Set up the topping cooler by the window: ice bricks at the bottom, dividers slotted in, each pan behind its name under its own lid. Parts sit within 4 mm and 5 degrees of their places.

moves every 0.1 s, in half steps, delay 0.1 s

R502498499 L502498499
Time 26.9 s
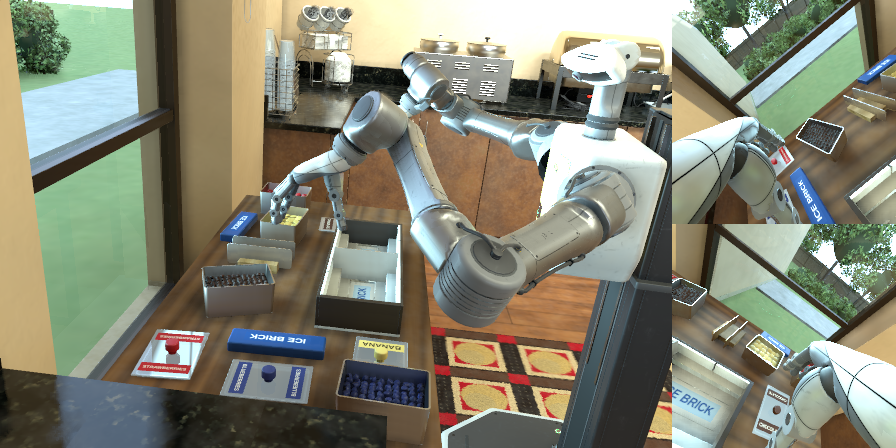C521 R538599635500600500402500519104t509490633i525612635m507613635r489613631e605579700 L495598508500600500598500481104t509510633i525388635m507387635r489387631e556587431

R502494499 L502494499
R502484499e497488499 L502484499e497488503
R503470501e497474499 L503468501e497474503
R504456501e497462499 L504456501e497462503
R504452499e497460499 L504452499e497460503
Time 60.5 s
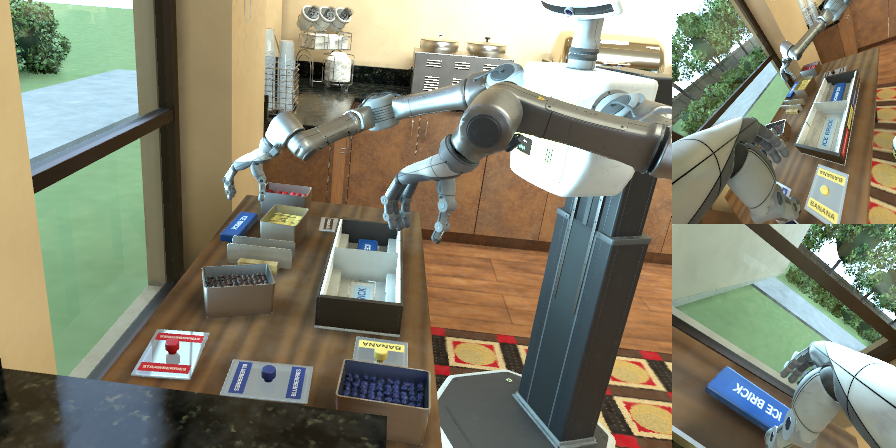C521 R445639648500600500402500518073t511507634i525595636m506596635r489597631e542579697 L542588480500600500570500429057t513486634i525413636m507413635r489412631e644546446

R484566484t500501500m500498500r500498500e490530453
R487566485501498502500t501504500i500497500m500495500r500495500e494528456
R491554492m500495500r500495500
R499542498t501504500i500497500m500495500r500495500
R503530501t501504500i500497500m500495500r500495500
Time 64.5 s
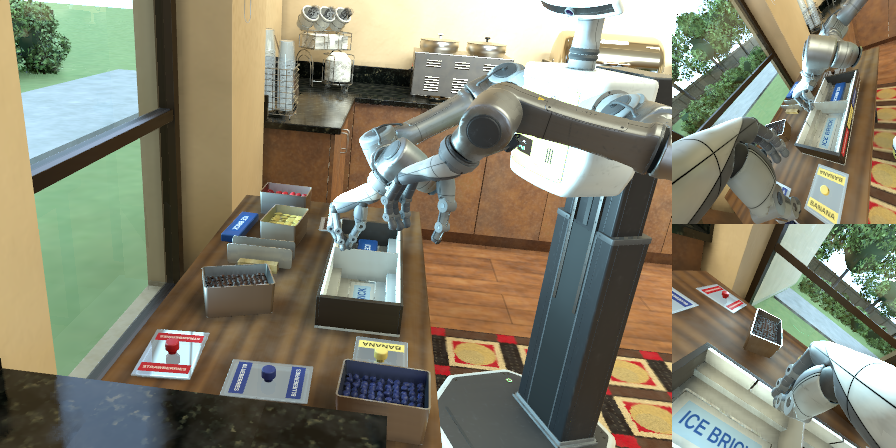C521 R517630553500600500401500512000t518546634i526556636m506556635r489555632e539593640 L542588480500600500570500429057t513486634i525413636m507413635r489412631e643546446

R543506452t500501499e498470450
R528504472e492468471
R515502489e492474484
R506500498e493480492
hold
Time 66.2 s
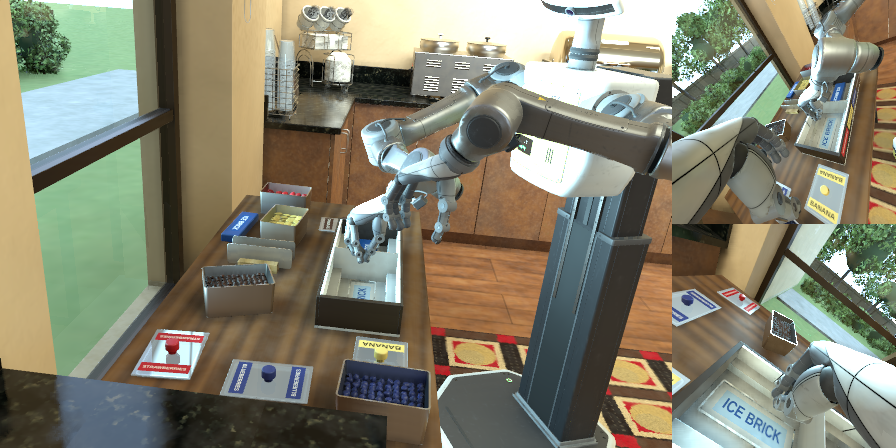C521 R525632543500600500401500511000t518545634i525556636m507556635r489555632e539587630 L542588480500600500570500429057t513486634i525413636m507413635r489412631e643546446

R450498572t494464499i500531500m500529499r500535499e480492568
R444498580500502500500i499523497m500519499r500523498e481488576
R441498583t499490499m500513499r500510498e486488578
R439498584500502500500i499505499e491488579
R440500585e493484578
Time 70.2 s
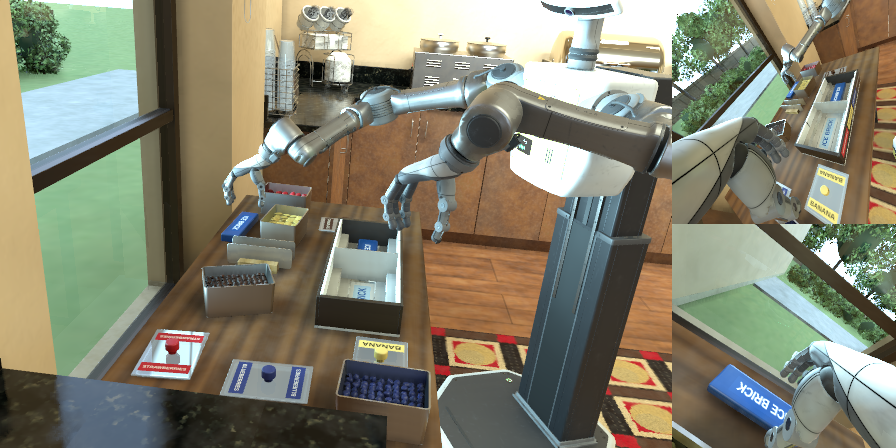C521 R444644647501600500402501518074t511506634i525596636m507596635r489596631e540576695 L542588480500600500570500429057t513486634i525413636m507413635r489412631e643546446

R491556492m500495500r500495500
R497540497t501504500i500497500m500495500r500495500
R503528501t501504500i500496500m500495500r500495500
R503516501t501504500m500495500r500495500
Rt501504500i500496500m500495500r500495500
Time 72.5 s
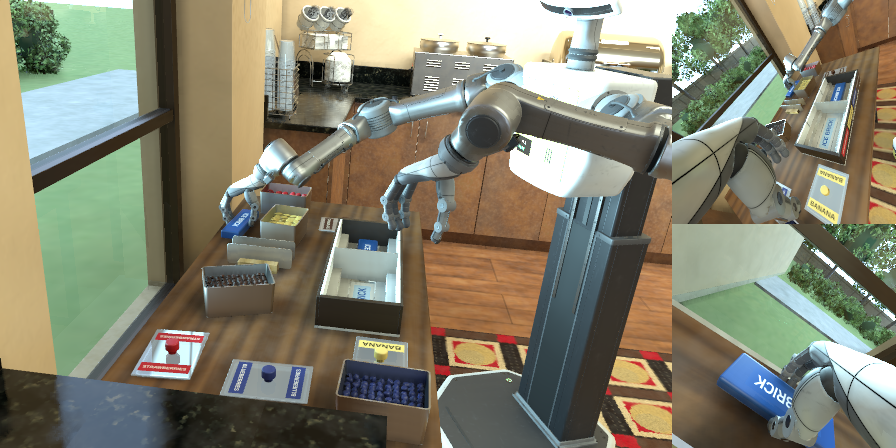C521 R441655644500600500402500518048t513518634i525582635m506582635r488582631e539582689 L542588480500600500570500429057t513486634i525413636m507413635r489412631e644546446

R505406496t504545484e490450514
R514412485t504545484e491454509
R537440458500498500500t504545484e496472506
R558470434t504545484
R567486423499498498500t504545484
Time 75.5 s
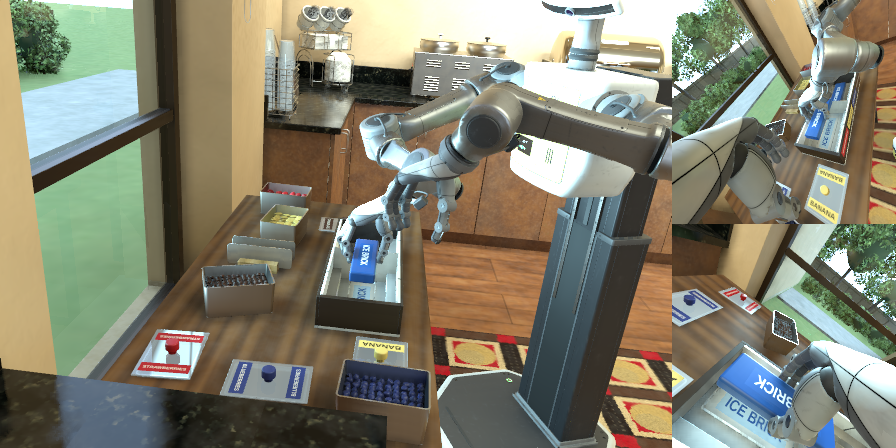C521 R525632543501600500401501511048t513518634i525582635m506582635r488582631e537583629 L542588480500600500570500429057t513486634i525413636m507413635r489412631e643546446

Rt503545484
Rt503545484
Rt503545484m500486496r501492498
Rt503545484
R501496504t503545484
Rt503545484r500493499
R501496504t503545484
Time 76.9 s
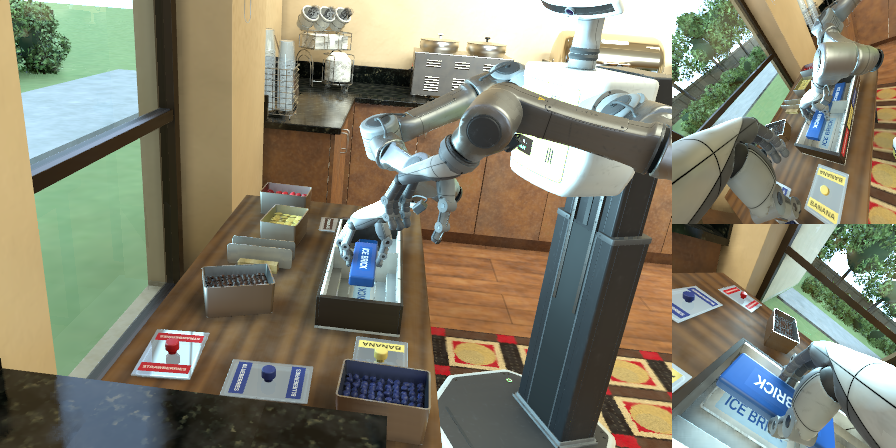C521 R525634543500600500401500511048t513518634i525582635m507582635r489582631e538584629 L542588480500600500570500429057t513486634i525413636m507413635r489412631e643545446

R503566501500498500500t503545484e514528497
R501564502t503545484e511524496
R501552504t503545484e511522496
R501532504t503545484e509516497
R503520503t503545484e507510496
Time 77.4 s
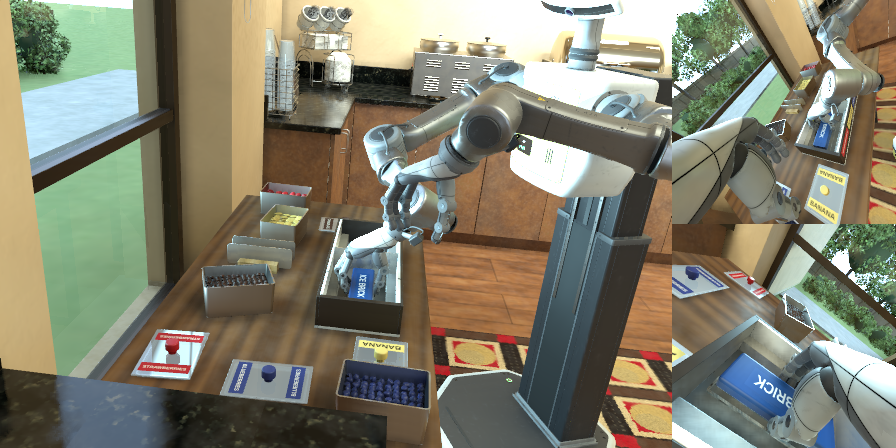C521 R525652543500600501401500510048t513518634i525582635m507582635r489582631e541591629 L542588480500600500570500429057t513486634i525413636m507413635r489412631e643546446

R503516503t502545484
R501510502t502545484
Rt502545484
Rt502545484
Rt502545484
Rt502545484
Rt502545484
Rt502545484
R503498501t500524495i499486497m500493498r500496499
Rt500501500i500499500m500499500r500499500
Rt500499500i500501500m500501500r500501500
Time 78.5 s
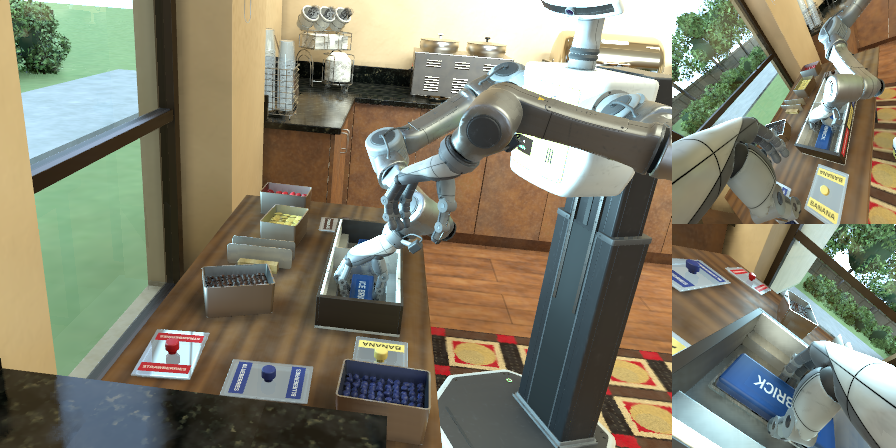C521 R525656543500600500401500510048t513518634i525582635m507583635r489583631e542593629 L542588480500600500570500429057t513486634i525413636m507413635r489412631e643546446

R501496504
Rt500501500i500501500m500501500r500501500
Rt500501500i500501500m500501500r500502500
R501490502t500497500i500505500m500506500r500505500
R501478502t499495500i500506500m500508500r500505500
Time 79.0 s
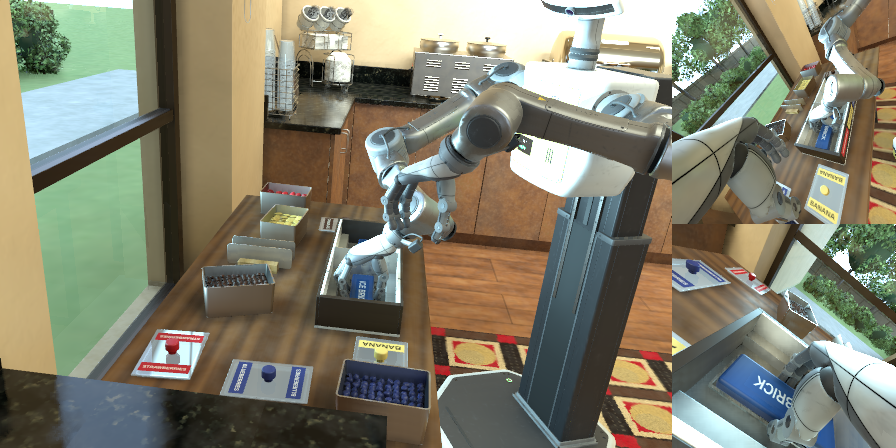C521 R525656543500600501401500510053t513515634i525584636m507584635r489585631e542593629 L542588480500600500570500429057t513486634i525413636m507413635r489412631e643546446

R501460502t500497500i500504500r500503500
R503442501t500501500i499500500m500501500r499500500
R503426503i500498500m500497500r500499500e484464495
R501414502r500499500e481456494
R501414502t500501500i500499500e483456493
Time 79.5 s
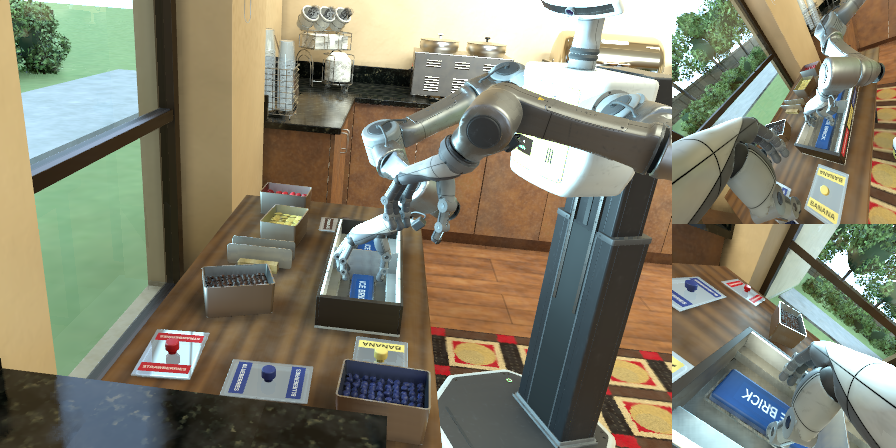C521 R525641543500600500401500510059t512513634i525588636m507589635r489588631e539588629 L542588480500600500570500429057t513486634i525413636m507413635r489412631e643546446

R503420501t500501500e480442492
R501436502e478428491
R501454502e480430492
R501474504e488454496
R501488504
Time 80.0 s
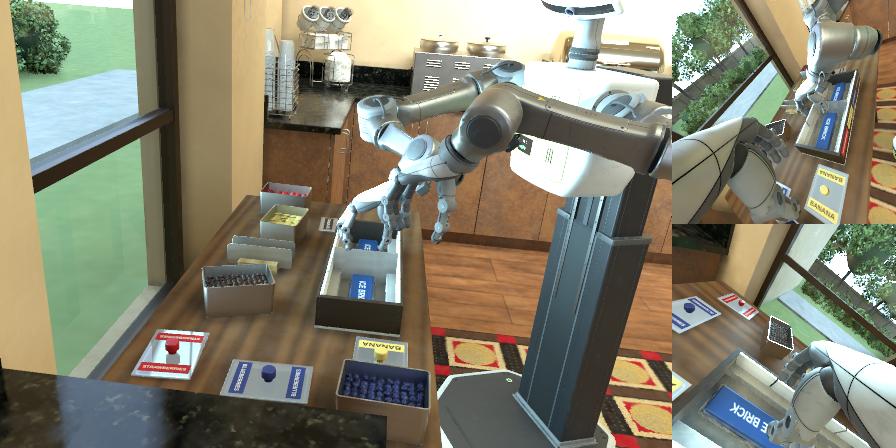C521 R525624543500600500401500510057t513514634i525587636m507588635r489588631e534571628 L542588480500600500570500429057t513486634i525413636m507413635r489412631e643546446

hold
R503498501
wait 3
Rt499498501i499504501m499494498r500499500
Rt498490501i497512501m498480488r499483494
Rt497482500i494519500m499466470r499463476
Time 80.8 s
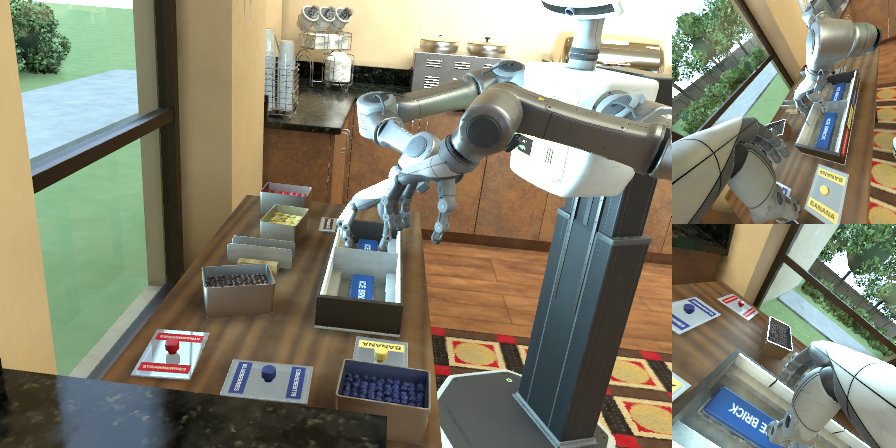C521 R525623543500600501401500510058t512512635i524590636m506584634r489587631e533569628 L542588480500600500570500429057t513486634i525413636m507413635r489412631e643546446

Rt497480498i494518498m501468456r500461455
Rt498486498i495512498m502481464r502477452
Rm501494481r502492470
Rm500498492r501498489
Rm500500495r500500494
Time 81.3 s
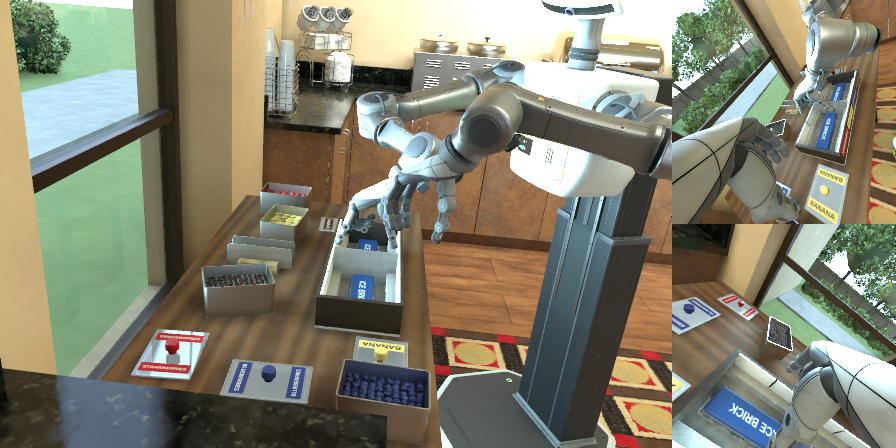C521 R525623543500600501401500510073t509490633i517611635m507547585r489543576e533569628 L542588480500600500570500429057t513486634i525413636m507413635r489412631e643546446

R499498504t501504501i500498501m500501496
R489500512500492500500t501507501i499495501
R477504525500482500500t502509500i500492500m500500499
R460506539499474503500t502510500i500491500
R450508546499466503500t502510500i500491500
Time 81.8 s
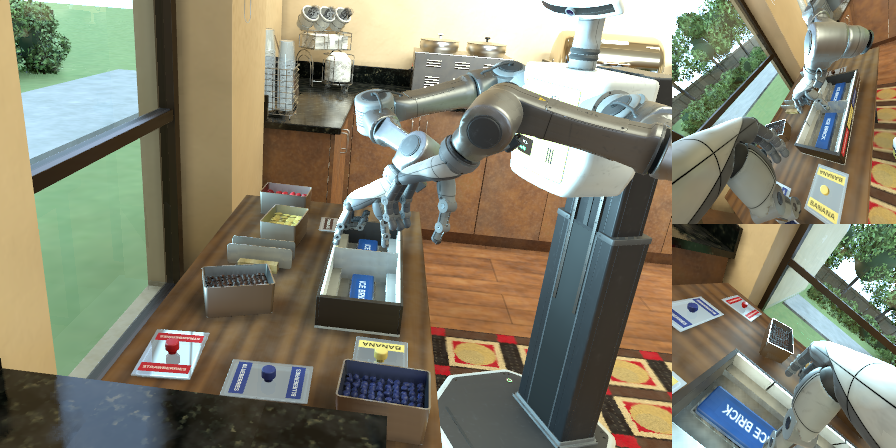C521 R521624546500600501400500501060t510499634i516602636m507547580r489544571e532568632 L542588480500600500570500429057t513486634i525413636m507413635r489412631e643546446

R446508548499462503500t502510500i500490500e485484581
R446508548499462503500t502510500i500489500e489486582
R448508547497464503500t502511500i500490500e494488582
R447510549496464501500t502510500i500491500
R447510549498462501500t502510500i500490500
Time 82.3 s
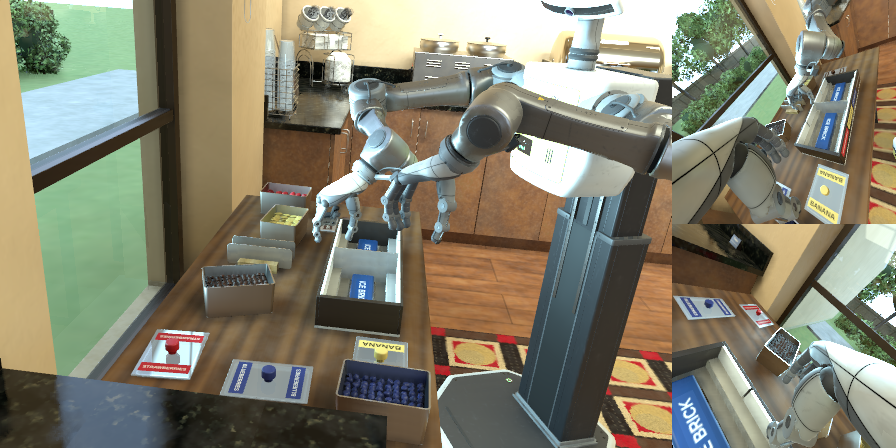C521 R506627559497600499406497467036t513515634i516587636m507547580r489544571e528565655 L542588480500600500570500429057t513486634i525413636m507413635r489412631e643546446

R447508549499462503500t501508500i500490499
R445508550497464503500t501507500i500489499
R446508548497464503500t501507500i500495500e507480559
R446510548498464501500t501507500i500496500
R446508548498462501500t501503500i500496500
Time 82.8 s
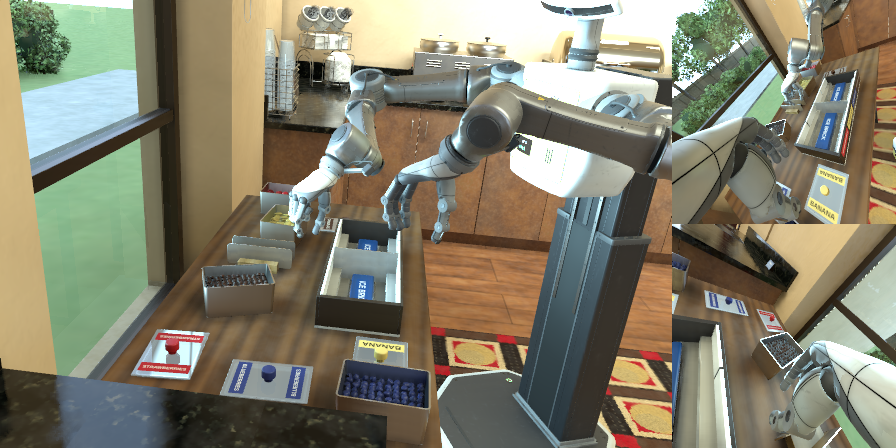C521 R493630570496600498421495438018t515526634i517574635m507547580r489544571e529561674 L542588480500600500570500429057t513486634i525413636m507413635r489412631e643546446

R447508549496462501500t501503500
R447508549496464499500t501507498i501492498m500500499r500500499
R450510546496466499500t500499500i499500500m500501500r500499500
R453506541496468501500t500501500i500498500r500499500
R455504541499470503500t499496501i499504501m500500501r500500501e491448467 Le490504501
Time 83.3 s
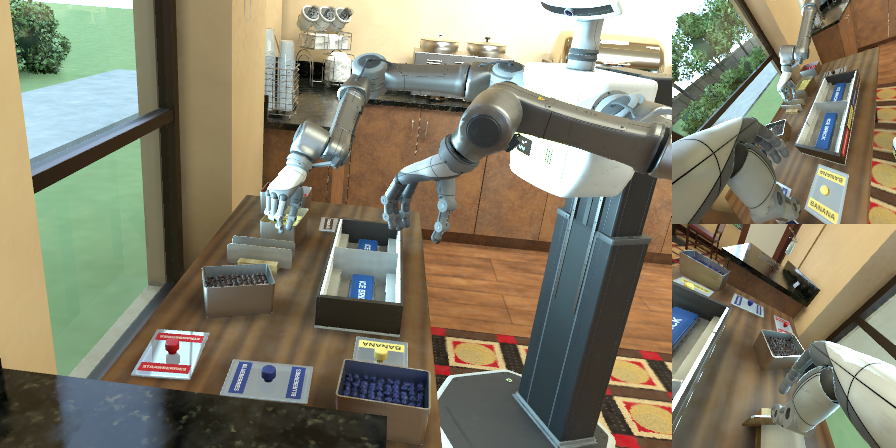C521 R478634583497600494448493415007t516533633i517567634m507547579r489543571e530551680 L542588480500600500570500429057t513486634i525413636m507413635r489412631e644546446

R457502535499474503500t500501500i500499500r500501500e494500483
R466504530499476503500t500510498i501490498m500500498r500501498e501550502
R465508535500472500500t500500501i500501500m500500499r500500499
R456512544500466500500i499503501m500500501r500500501
R460514539498468501500t499495501r500500501
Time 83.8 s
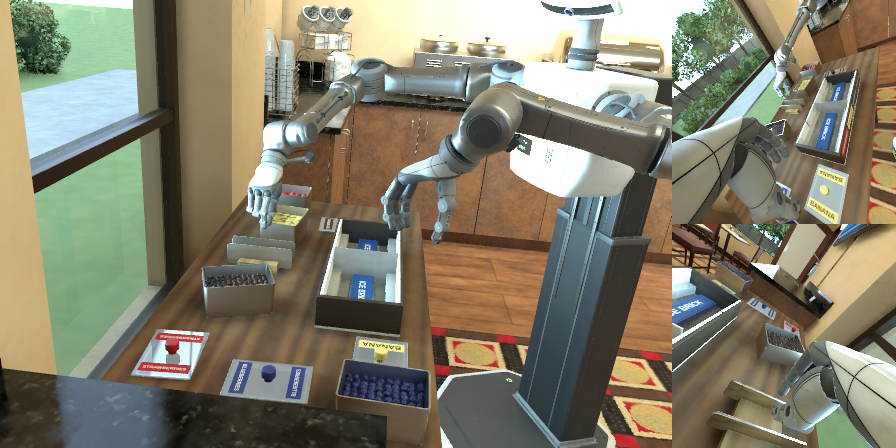C521 R464635593498600492475491404006t516535634i517566635m507547579r489544570e530553678 L542588480500600500570500429057t513486634i525413636m507413635r489412631e644546446

R473512528498476501500m500500501
R487506517500486500500
R496500508
hold
hold
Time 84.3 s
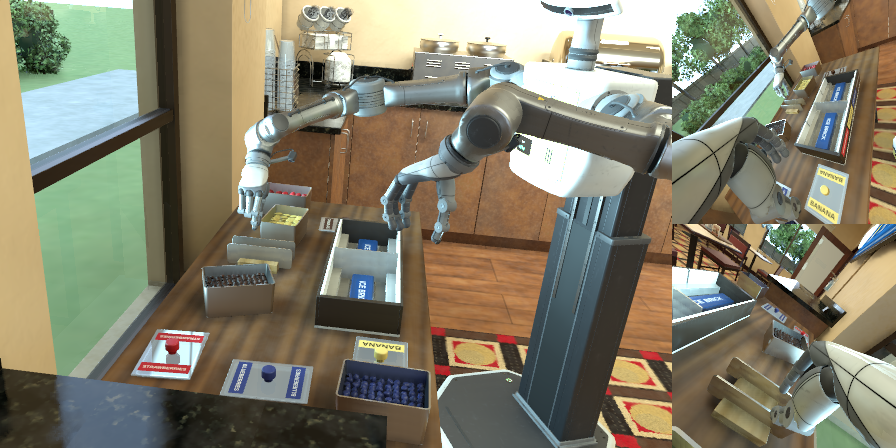C521 R459638599500600490490490401011t515531634i516569636m507547581r489544571e530564672 L542588480500600500570500429057t513486634i525413636m507413635r489412631e644546446

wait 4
R503498501
hold
hold
R515506501
R525518500
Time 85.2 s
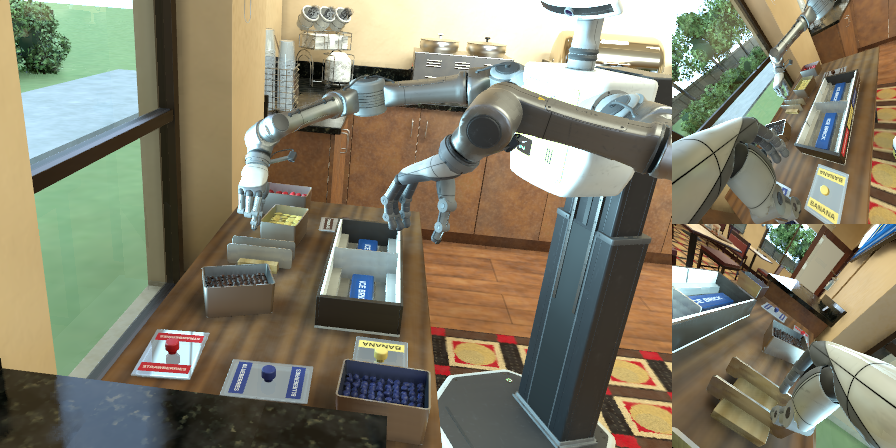C521 R459638598499600490489490401011t515531634i516569636m507547581r489544571e530564672 L542588480500600500570500429057t513486634i525413636m507413635r489412631e644546446

R526532502499498503500
R523542501t500502500i500497500
R515544501500500500500t501505500i501494500e502524487
R507542502t501505500i501494500
R503532501t501505500i501494500
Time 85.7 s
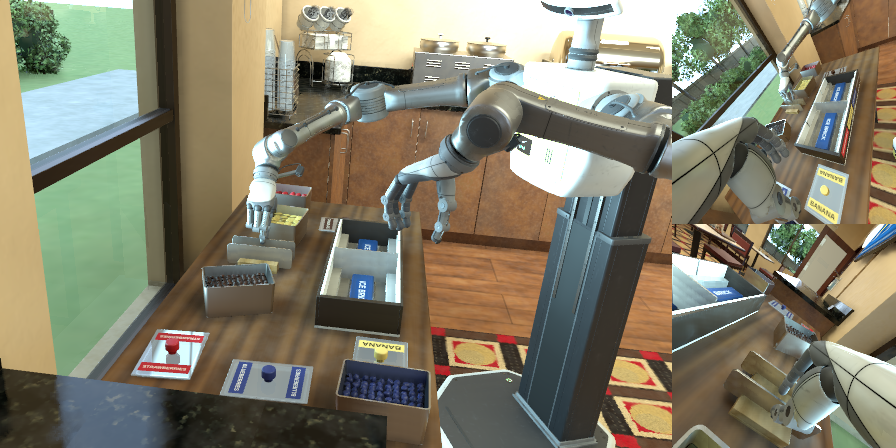C521 R464647598499600490490490401007t516533634i517567636m507547581r489544571e531568675 L542588480500600500570500429057t513486634i525413636m507413635r489412631e644546446

R503524501t501504500i501494500
R503510501t501504500i501494500
Rt501504500i501494499
R503498503t501504500i500496499
Rt500501500
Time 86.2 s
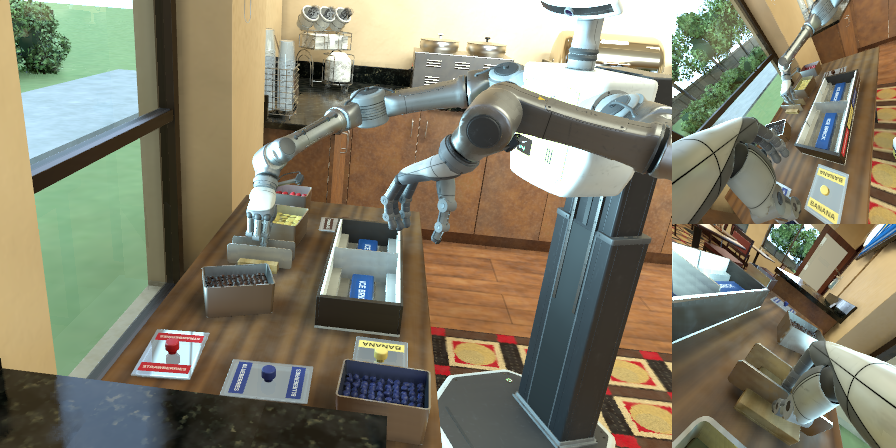C521 R464653598499600490490490401000t517540634i518557636m507547581r489544571e532572673 L542588480500600500570500429057t513486634i525413636m507413635r489412631e644546446

Rt502516494i503483493m500500498r500500499
Rt504531485i507468483m500500496r500500497
R503494501t505541476i508459473r500500497
R503478501t505539477m500500497r500500497
R503456501t505539477i509459473m500500497r500500497
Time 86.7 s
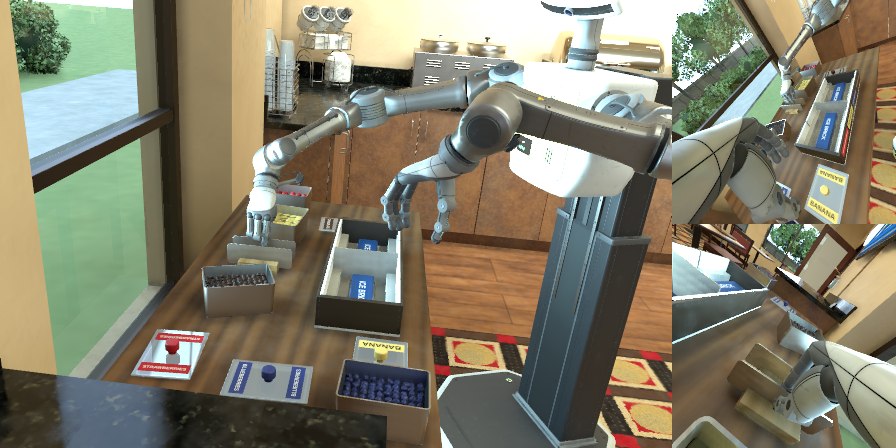C521 R464653598499600490490490401000t517543633i518555635m507547577r489544568e532572673 L542588480500600500570500429057t513486634i525413636m507413635r489412631e644546446

R503432501t505538478m500500497r500500497
R505412503t505538478m500500497r500500497e493446517
R520408502t505538478m500500497r500501497e497438528
R539418504t505538478m500500497r500501497e503438539
R569444504t504538478m500500497r500501497
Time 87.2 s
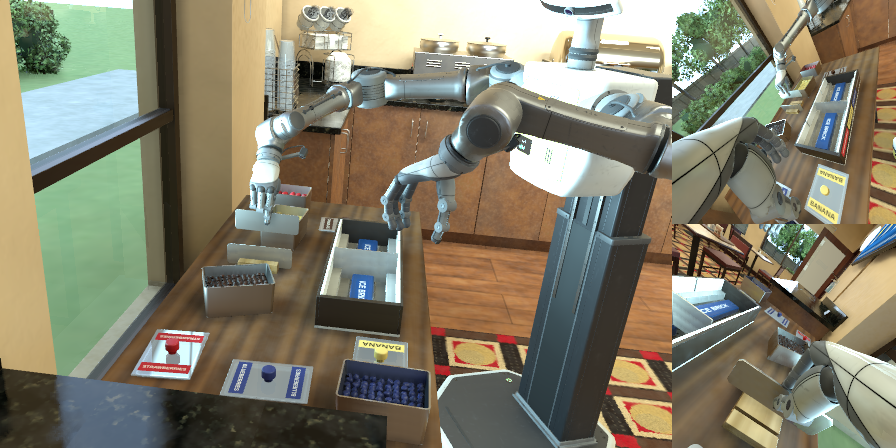C521 R465635598498600490490490401000t518544633i518556635m507547573r489544564e531559680 L542588480500600500570500429057t513486634i525413636m507413635r489412631e644546446

R594468504t504538478m500500497r500501498
R597484506t504538478m500501497r500501498
R584490506t504538478r500501499e516466535
R560496503t504538478
R539498502t504538478
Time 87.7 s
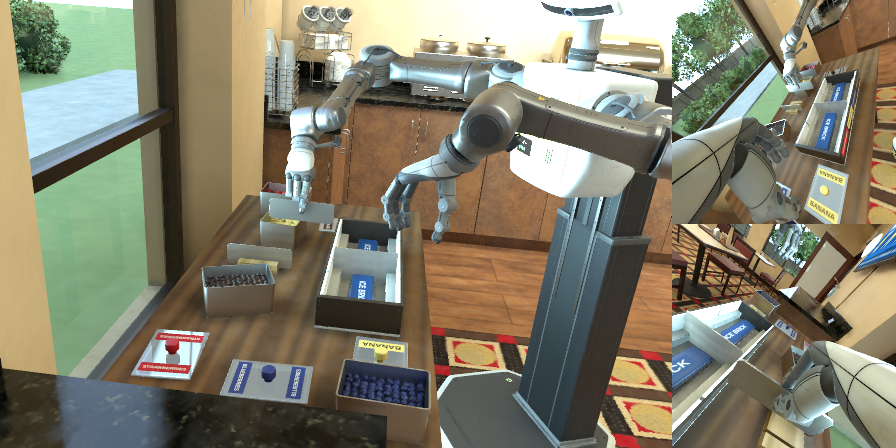C521 R487626599498600490490490401000t518544633i518556635m507548568r489546560e536545695 L542588480500600500570500429057t513486634i525413636m507413635r489412631e644546446

R532500502t504538478i509458472
R543500502t504538478
R569498504t504538478
R592498505t504538478
R607498504t504538478
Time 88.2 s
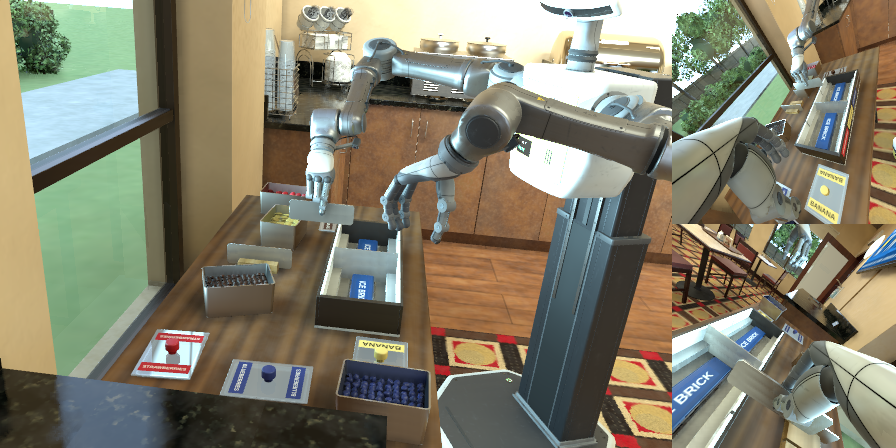C521 R500626599499600490490490401000t518544633i518556635m507548568r489546560e538541700 L542588480500600500570500429057t513486634i525413636m507413635r489412631e643546446

R611500505t504538478
R605504505t504538478
R592510505t504538478
R560520503t504538478
R528526501t504538478
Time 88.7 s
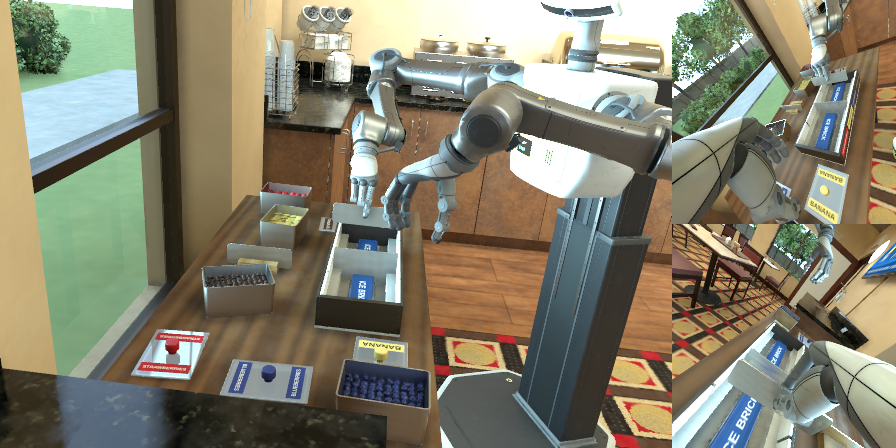C521 R528627600498600490490490401000t518544633i518556635m507548568r489546560e545549711 L542588480500600500570500429057t513486634i525413636m507413635r489412631e643546446

R511520501t504538478
Rt504538478
Rt504538478
R503498501t504538478
Rt504538478
Rt504538478
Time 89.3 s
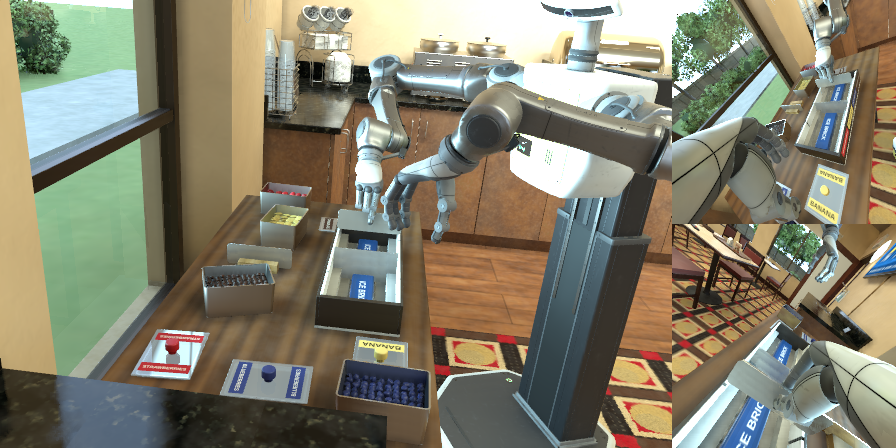C521 R532631600499600490490490401000t518544633i518556635m507548568r489546560e546554712 L542588480500600500570500429057t513486634i525413636m507413635r489412631e643546446

R501500502t504538478
R501508504500504500500t504538478
R502514506499506498500t504538478
R503510503t504538479
R503502501t504537479
Rt504538479
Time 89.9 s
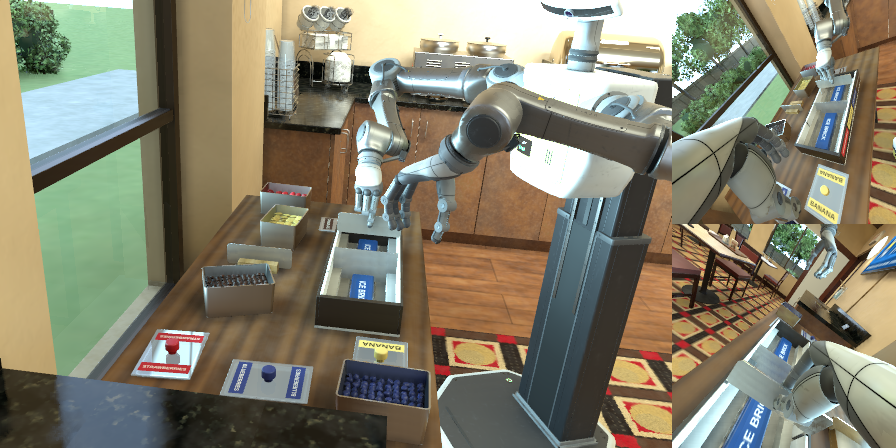C521 R532634600500600490487490401000t518544633i518556635m507548568r489546560e546557713 L542588480500600500570500429057t513486634i525413636m507413635r489412631e643546446

Rt504538478
Rt504538478
Rt504538479
Rt503537479
R501502502t503537479
R501504502498500501500t503538479
R501504504t503538479
Rt503538479
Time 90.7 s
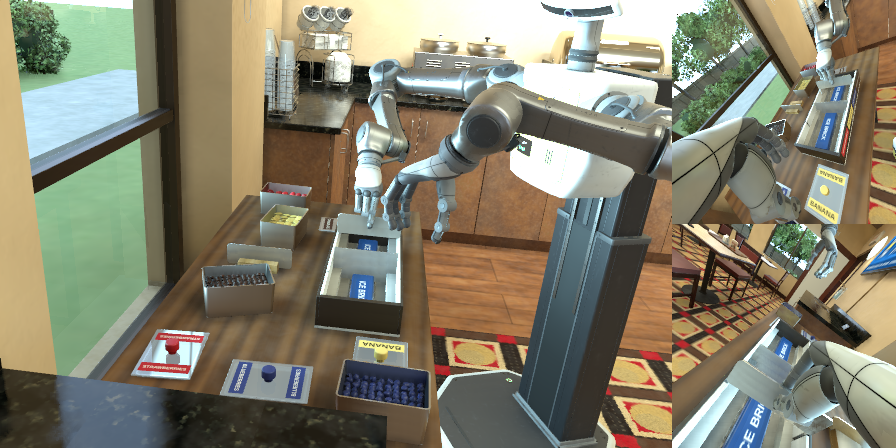C521 R532634600499599490488490401000t518544633i518556635m507548568r489546560e546557713 L542588480500600500570500429057t513486634i525413636m507413635r489412631e643546446

R503500501t503537479
R503500497t503537479
Rt503537479
Rt503537479
R501500504t503537479
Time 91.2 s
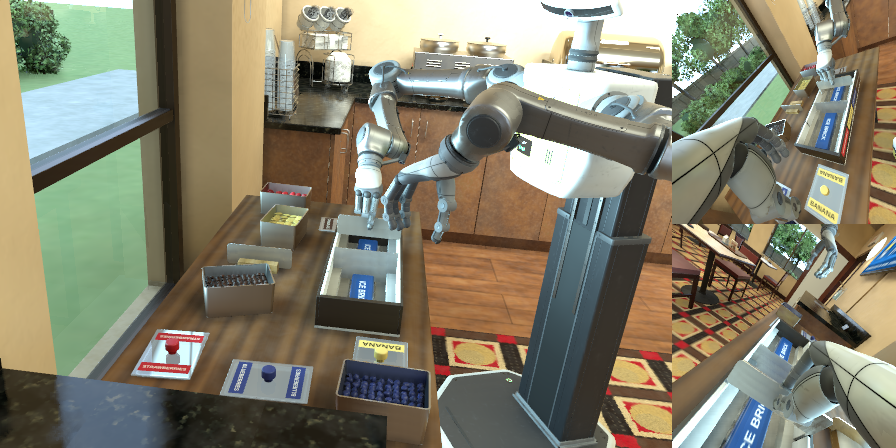C521 R532635600499599489487489401000t517544633i518556635m507548568r489546560e546558713 L542588480500600500570500429057t513486634i525413636m507413635r489412631e643546446

R503500508t503537479
Rt503537479
Rt503537479
R501500497t503537479
R501502496t503537479
